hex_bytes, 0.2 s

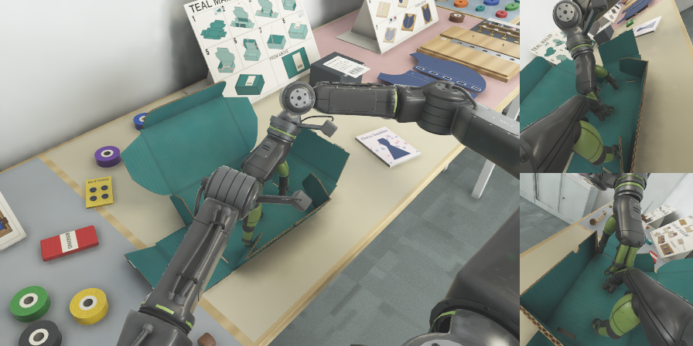R 30 651 673, 8 99 -13, -74 -3 -67, 56, tips 15 11 124, 24 82 125, 7 83 125, -10 40 66, -22 39 60. L -8 626 583, 1 100 5, -9 5 -99, 54, tips 14 -13 124, 24 -83 126, 6 -81 125, -10 -40 66, -22 -39 59. Base. Camera 669, 1 65 76, 100 -2 0

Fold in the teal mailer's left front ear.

8008008008008008004657F47FE80380080080080080080080080080080080080072282078A8008008006B680B8017FF80080080080A7EC7FF800800800800800800800800800
